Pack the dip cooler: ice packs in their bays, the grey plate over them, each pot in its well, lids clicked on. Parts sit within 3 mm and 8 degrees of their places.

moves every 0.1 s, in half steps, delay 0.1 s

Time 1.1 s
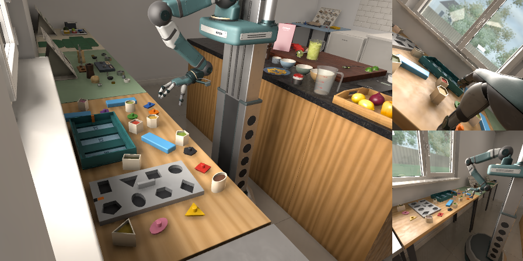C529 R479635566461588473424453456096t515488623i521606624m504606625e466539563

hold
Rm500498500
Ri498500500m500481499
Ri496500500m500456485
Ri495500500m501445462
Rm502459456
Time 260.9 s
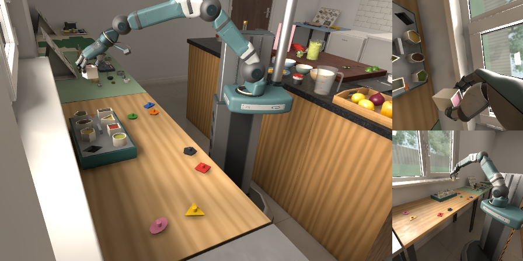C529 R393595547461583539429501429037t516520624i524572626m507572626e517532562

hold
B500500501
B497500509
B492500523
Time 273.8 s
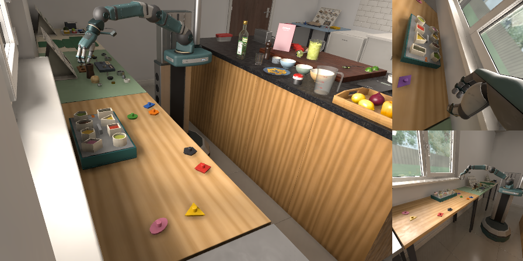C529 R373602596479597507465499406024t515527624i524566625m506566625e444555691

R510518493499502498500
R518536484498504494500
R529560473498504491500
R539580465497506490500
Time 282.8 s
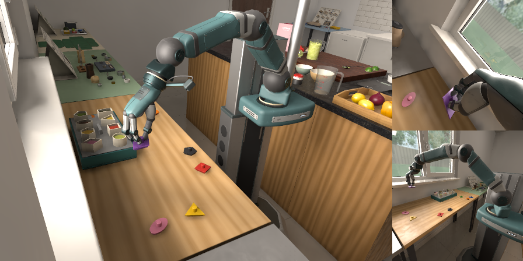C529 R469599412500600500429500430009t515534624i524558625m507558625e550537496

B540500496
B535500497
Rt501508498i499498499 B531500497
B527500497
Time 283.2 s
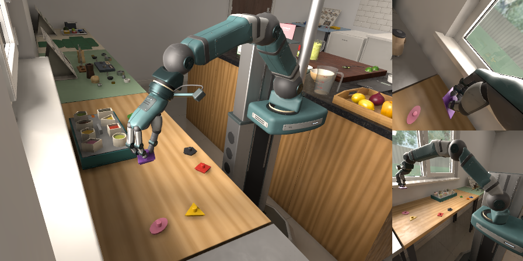C529 R474599397500600500428500431008t515534625i524558625m507558625e556537481

B523500498
B518500499
B513500499
B508500499
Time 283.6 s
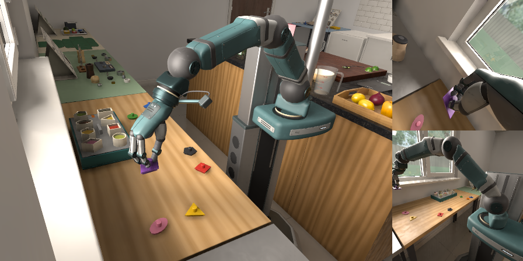C529 R477599388500600500427500431008t515535625i524558625m507558625e560537472

B504500500
hold
hold
R488506517500504500500
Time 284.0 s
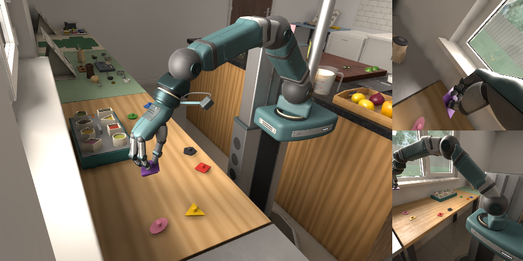C529 R478599387500600500427500431008t515535625i524558625m507558625e560537470

R472512536500508500500
R455520560500512500500
R443526576500516500500
R436530584498518501500
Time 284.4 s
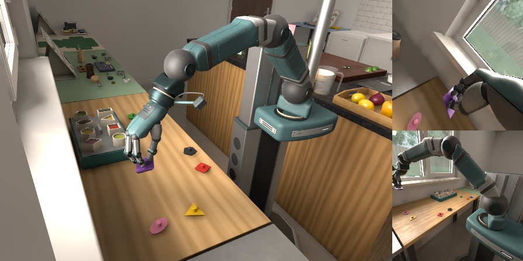C529 R473601394500600500424500435008t515535625i524558625m507558625e559536472

R433530586498518501500
R434530588500518500500
R432530589500518500500
R432530589500518500500
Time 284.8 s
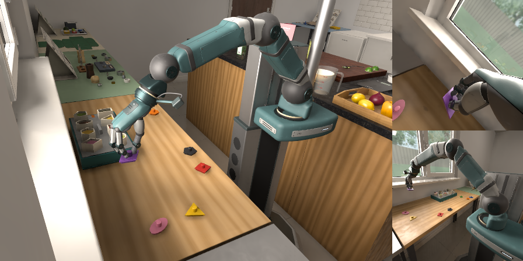C529 R459608412500600499416499446008t515535625i524558625m507558625e554536478

R431530591501518502500
R432530589500518503500
R432530589500518503500
R432530589500516500500
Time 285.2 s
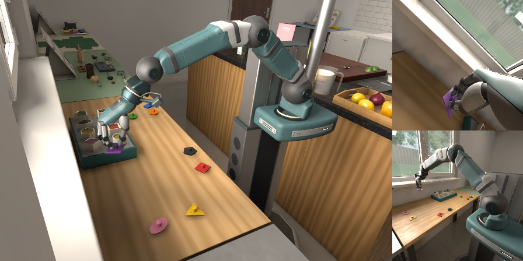C529 R445614430499600498409499458008t515535625i524558625m507558625e547540484

R432530589500516500500
R434532588498516501500
R435530590500516503500
R435530590500516503500
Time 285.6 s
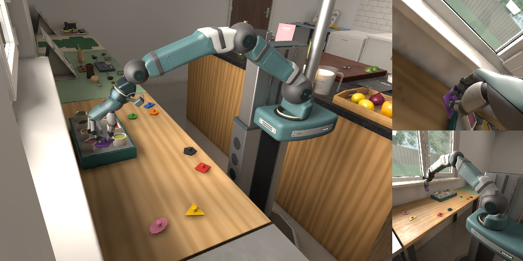C529 R431621449499600498405498469008t515535625i524558625m507558625e539546490

R435530587500516500500
R441532580500514500500t502507498
R448532570500512503500
R463530551500508503500
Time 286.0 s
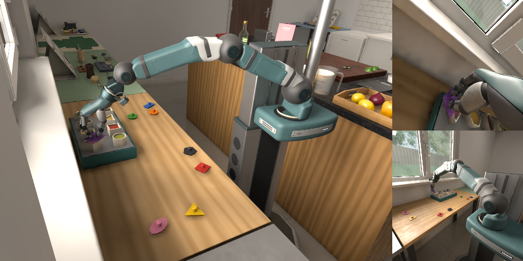C529 R418628467499600498402498480008t515535625i524558625m507558625e531557496

R477528533
R489518516500502500500
Rt500505498i500498499m499497499
R500500503
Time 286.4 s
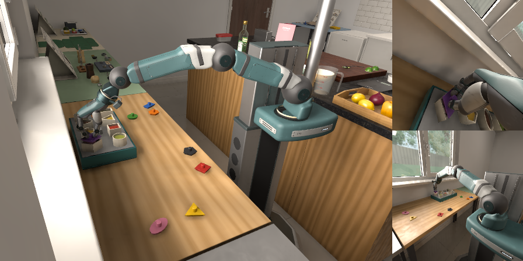C529 R412633474498600498401498484008t516535625i524559625m507558625e527565498

hold
Rm500498499
hold
hold
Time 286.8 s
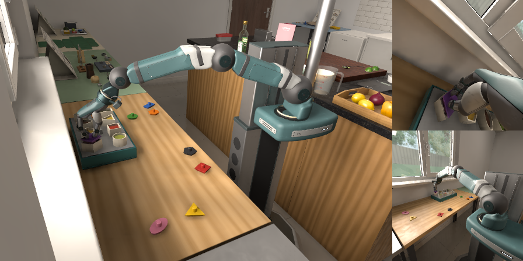C529 R412633475498600498401498485008t516535624i524559625m506558625e527565499

hold
R502504499503498500500
R500508497504494499500
R499510498
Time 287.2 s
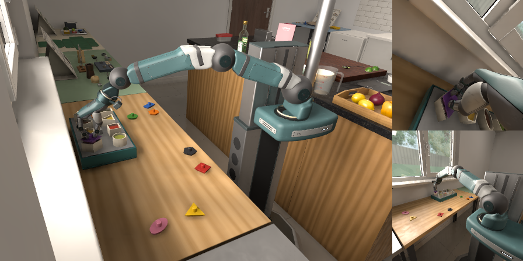C529 R412634475498600499401498483009t516535624i524559625m506558625e527565499

R500510500502498499500
R501514502
R500516500
R500518500
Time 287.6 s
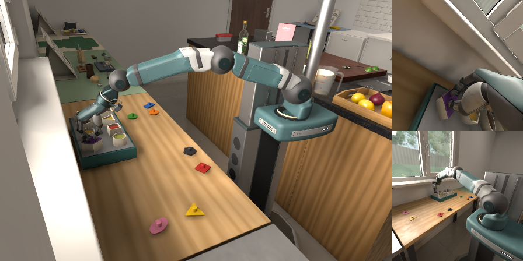C529 R412636475498600501402499482009t516535624i524559625m506558625e526567498

R500522500t499505499i499497499
R500522500t499506498m500497499
Rt499507498
hold
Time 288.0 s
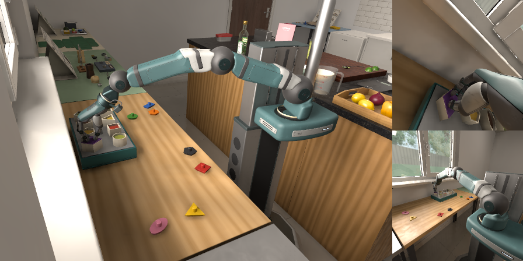C529 R412637475498600500402498482008t516535624i524559625m506558625e526567498

R500518500
R500510500i499496499
R500500500
R500492500
R500484500
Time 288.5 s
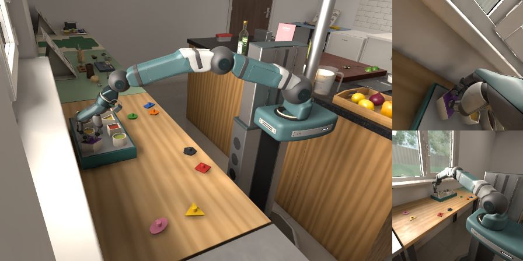C529 R412636475499600501402499482008t515535624i524559625m506558625e526567498

R500484500
hold
R500498500
hold
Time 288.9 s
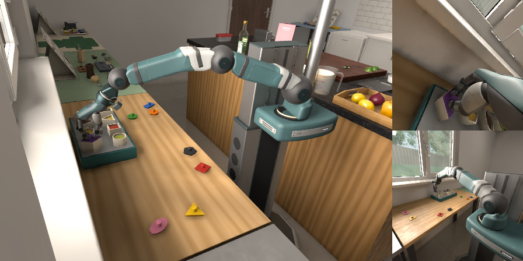C529 R412634475499600501402499482008t515535624i524559625m506558625e526566498

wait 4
R502498499
hold
hold
hold
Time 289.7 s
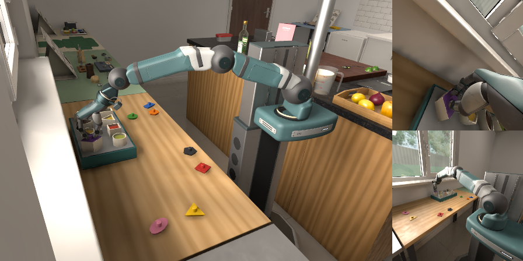C529 R412634474499600500402499482008t515535624i524559625m506558625e526566498

R500508500
R500516500t500505499i500497499m500497499
R500512500t500502500i500499500m500499500
R500504500t500499500i500501500m500501500
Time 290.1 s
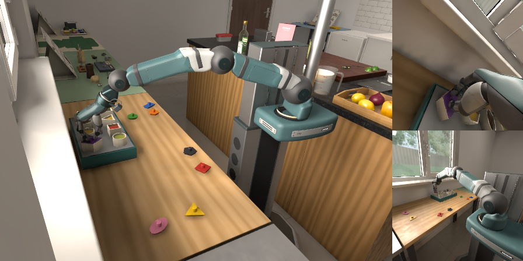C529 R412636474499600501402499482009t515535624i524559625m506558625e526567498

Rt500497500i500504500m500504500
Rt500496500i500504500m500504500
hold
Rt500498500
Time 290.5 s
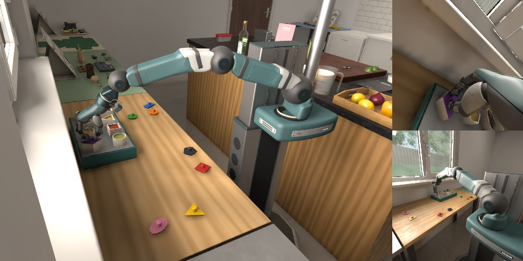C529 R412636474499600500402499482015t515532624i524562625m506562626e526567498

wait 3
R501496502
R501478502
R505458496m500502500
R522450476500496500500
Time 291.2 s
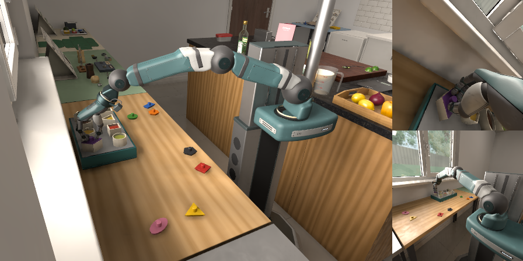C529 R412635475499600501402499482017t515531624i524563625m506562626e526566498

R542454453500492500500t500497500i500503500m500504499
R559478432500488500500
R569506422500486500500m500502500
R573522417502484499500
